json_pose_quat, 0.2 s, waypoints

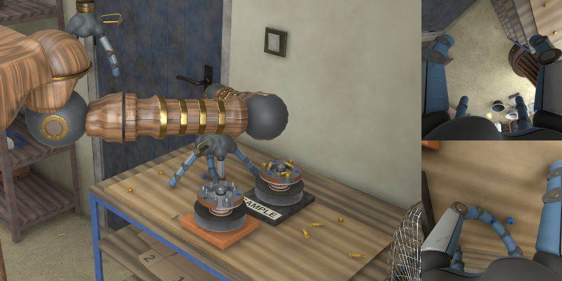R 678 -292 17, 0 0 -100, 71 71 0, 7, tips 0 -13 162, 138 0 164, 0 13 162, -138 0 165. L 665 187 312, 0 0 -100, 0 -100 0, 195, tips 0 110 179, 110 0 179, 0 -110 179, -110 0 179. Camera -689 -1043 900, 79 44 -43, 50 -87 2
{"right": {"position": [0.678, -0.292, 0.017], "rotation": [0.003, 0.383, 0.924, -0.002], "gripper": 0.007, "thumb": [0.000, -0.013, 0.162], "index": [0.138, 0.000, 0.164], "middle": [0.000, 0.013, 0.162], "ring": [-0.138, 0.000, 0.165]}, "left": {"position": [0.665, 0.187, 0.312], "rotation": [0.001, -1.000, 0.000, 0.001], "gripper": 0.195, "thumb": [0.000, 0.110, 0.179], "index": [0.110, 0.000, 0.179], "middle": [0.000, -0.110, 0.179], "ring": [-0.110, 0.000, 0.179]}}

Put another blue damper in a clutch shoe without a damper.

{"right": {"position": [0.677, -0.292, 0.017], "gripper": 0.000, "thumb": [0.000, -0.008, 0.158], "index": [0.130, 0.000, 0.170], "middle": [0.000, 0.003, 0.154], "ring": [-0.129, 0.000, 0.171]}}
